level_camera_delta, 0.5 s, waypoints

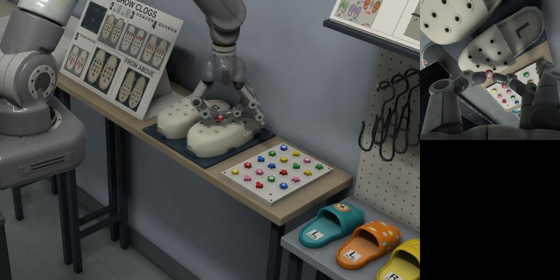R 59 852 1581, 1 100 0, 100 -1 10, 11, tips 0 -19 158, 30 103 173, 0 15 160, -30 101 174. Camera 941, 2 50 86, 100 -4 0

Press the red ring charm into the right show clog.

R437494614501502501489t500503499i500498501m500496498r500500500
